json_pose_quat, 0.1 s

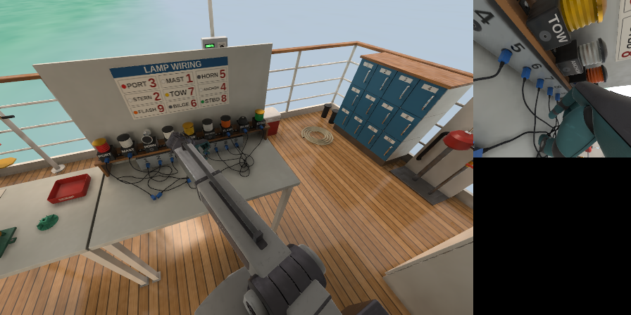R 749 -30 137, -31 -41 -86, 79 -61 1, 13, tips 15 25 122, 15 71 123, 6 36 86, -8 31 78, -18 32 70. Base. Camera 27 135 836, 64 -31 -71, -44 -90 0
{"arm": {"position": [0.749, -0.030, 0.137], "rotation": [0.121, 0.865, 0.424, -0.238], "gripper": 0.013, "thumb": [0.015, 0.025, 0.122], "index": [0.015, 0.071, 0.123], "middle": [0.006, 0.036, 0.086], "ring": [-0.008, 0.031, 0.078], "little": [-0.018, 0.032, 0.070]}, "base": [0.000, 0.000, 0.000]}

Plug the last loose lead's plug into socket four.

{"arm": {"position": [0.741, 0.014, 0.125], "rotation": [0.187, 0.801, 0.479, -0.307], "thumb": [0.014, 0.025, 0.122], "middle": [0.007, 0.036, 0.087], "ring": [-0.008, 0.032, 0.077], "little": [-0.018, 0.033, 0.070]}}
